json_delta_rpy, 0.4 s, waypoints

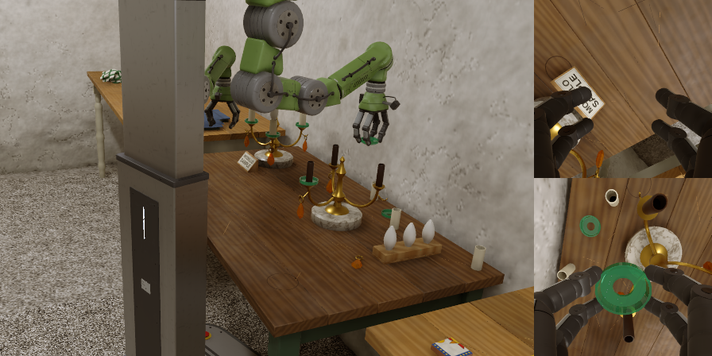R 501 -239 272, 0 -1 -100, -100 3 0, 40, tips 19 -27 146, 18 29 146, -18 29 146, -18 -29 146. L 440 407 188, 0 0 -100, -55 83 0, 63, tips 19 40 147, 18 -39 146, -18 -40 147, -18 40 146. Base. Camera -895 -1159 722, 67 66 -34, 71 -70 5

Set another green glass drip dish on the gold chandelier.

{"right": {"position": {"x": -2.7, "y": 121.3, "z": -20.2}, "rotation": {"roll": 0.5, "pitch": -0.1, "yaw": 3.3}, "grip": 0.20, "thumb": {"thumb_x": -0.3, "thumb_y": 10.6, "thumb_z": -3.2}, "index": {"index_x": 0.0, "index_y": -17.4, "index_z": -4.6}, "middle": {"middle_x": 0.0, "middle_y": -16.0, "middle_z": -4.4}, "ring": {"ring_x": 0.0, "ring_y": 17.0, "ring_z": -4.7}}, "left": {"position": {"x": -0.1, "y": 0.0, "z": 0.1}, "rotation": {"roll": -0.1, "pitch": -0.1, "yaw": 0.0}, "grip": 0.51, "thumb": {"thumb_x": 0.0, "thumb_y": -0.5, "thumb_z": 0.0}, "index": {"index_x": 0.0, "index_y": -0.2, "index_z": 0.0}, "middle": {"middle_x": 0.0, "middle_y": -0.3, "middle_z": 0.0}, "ring": {"ring_x": 0.0, "ring_y": -0.5, "ring_z": 0.1}}, "base": {"forward": -0.3, "left": -0.1, "turn_left": 0.0}}
